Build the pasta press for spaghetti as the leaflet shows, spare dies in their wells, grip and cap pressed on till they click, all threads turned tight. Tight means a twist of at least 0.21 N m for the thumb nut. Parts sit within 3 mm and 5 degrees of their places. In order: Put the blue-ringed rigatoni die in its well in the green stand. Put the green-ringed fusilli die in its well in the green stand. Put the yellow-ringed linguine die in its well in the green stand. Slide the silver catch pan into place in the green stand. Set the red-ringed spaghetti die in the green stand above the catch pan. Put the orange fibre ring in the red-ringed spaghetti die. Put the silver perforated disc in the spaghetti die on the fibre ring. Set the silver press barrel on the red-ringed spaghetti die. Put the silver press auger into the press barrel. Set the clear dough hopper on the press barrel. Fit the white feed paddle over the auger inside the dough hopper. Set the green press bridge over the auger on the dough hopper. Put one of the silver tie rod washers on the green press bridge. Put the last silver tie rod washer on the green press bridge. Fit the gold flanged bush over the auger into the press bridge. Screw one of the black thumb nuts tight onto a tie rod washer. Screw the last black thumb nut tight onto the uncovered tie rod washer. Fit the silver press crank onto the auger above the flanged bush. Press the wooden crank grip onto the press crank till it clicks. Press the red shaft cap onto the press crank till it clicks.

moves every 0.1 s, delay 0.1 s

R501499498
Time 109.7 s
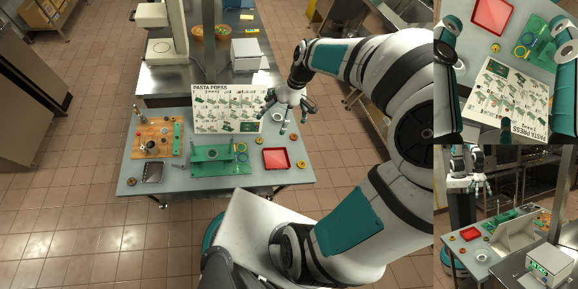C561 R567633357500600500409500542158t500410647i585472647m553573647r447573647l415472647e559526265

B500500504
B499500515
R500499499 B499500530
B499500545
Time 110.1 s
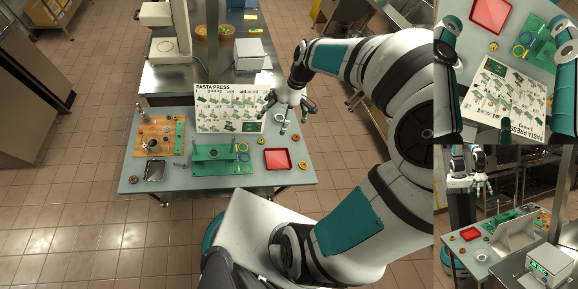C561 R567633357500600500409500542158t500410647i585472647m553573647r447573647l415472647e559526265

B498500557
B498500565
B498501571
B497501573
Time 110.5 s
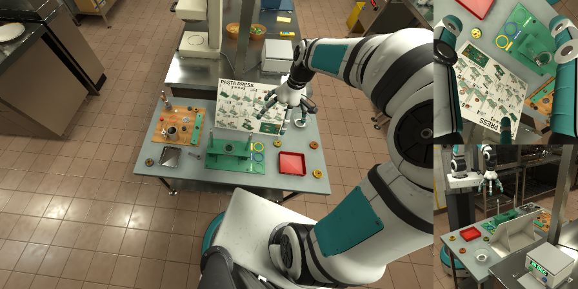C561 R567632357500600500409500542158t500410647i585472647m553573647r447573647l415472647e560526265

B497500571
B498500566
B498500558
B498500546
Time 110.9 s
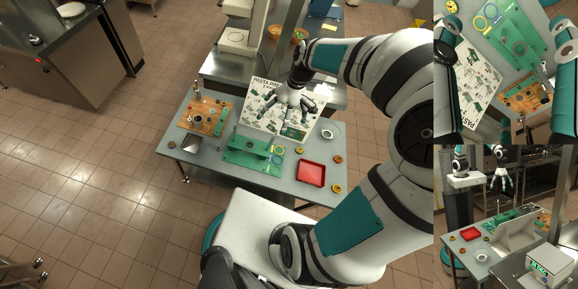C561 R567633357500600500409500542158t500410647i585472647m553573647r447573647l415472647e559526265

B499500532
B500500517
hold
hold
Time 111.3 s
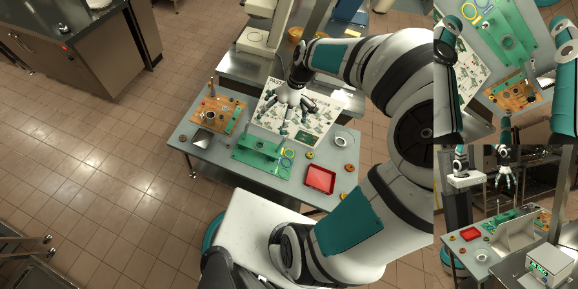C561 R567633357500600500409500542158t500410647i585472647m553573647r447573647l415472647e559526265

hold
hold
R500500498
R501505498e500506500
R501513499e500514500
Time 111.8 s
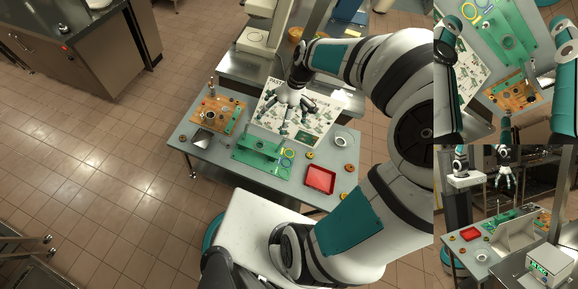C561 R567633357500600500409500542158t500410647i585472647m553573647r447573647l415472647e559526265

R501520499e500520501
R500521499e500521500
R500518498e500521499
R500511498e500515499
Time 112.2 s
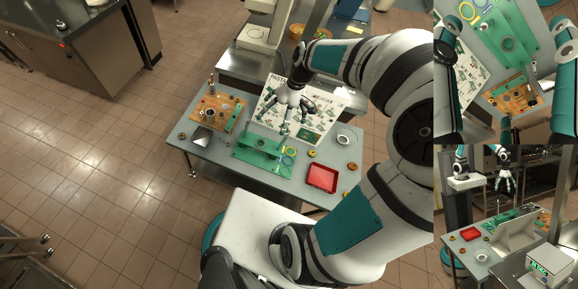C561 R567633357500600500409500542158t500410647i585472647m553573647r447573647l415472647e559527266

hold
hold
hold
hold
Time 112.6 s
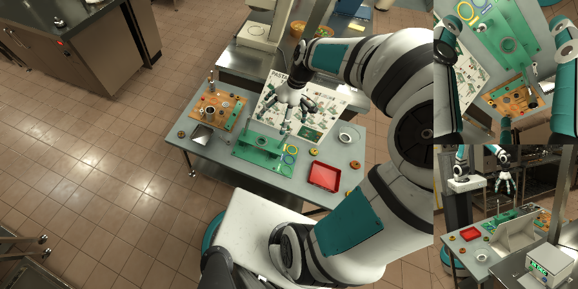C561 R567632357500600500409500542158t500410647i585472647m553573647r447573647l415472647e559526265

hold
R499493499t500503500i497501500m498498500r502498500l503501500
R496489500500501500500t500506500i494502500m496495500r504495500l506502500
R488490501500502500500t500509500i491503500m495492500r505492500l509503500
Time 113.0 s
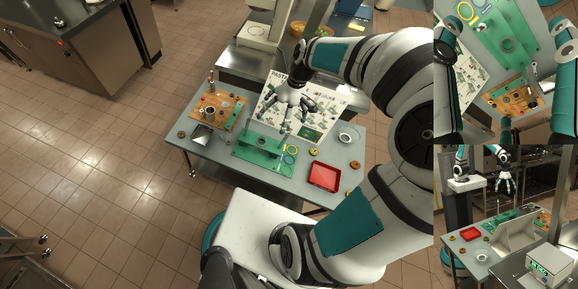C561 R567631357500600500409500543158t500412647i584473647m552571647r448571647l416473647e559526265

R480496503500503500500t500510500i490503500m494492500r506492500l510503500
R472502505500505500500t500509500i490503500m494491500r506491500l510503500
R468508506500506500500t500507500i490503500m494491500r506491500l510503500
R466511507500506500500t500505500i490504500m494491500r506491500l510504500
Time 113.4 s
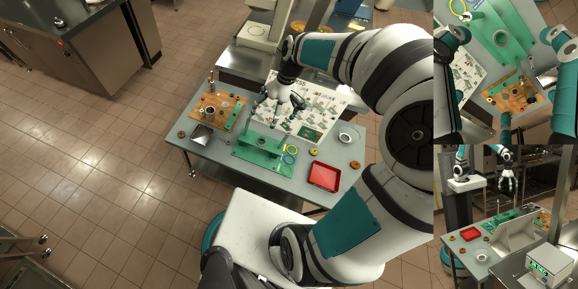C561 R555631360501600499413501549132t500425647i570477647m543559647r457559647l430477647e556527267

R466513507501505501500t500505500i490504500m494491500r506491500l510504500
R466513506501505501500t500506500i490504500m493491500r507491500l510504500
R467515505500506501500t500508500i490503500m493491500r507491500l510503500
R467515506500506500500t500508500i489503500m493491500r507491500l511503500
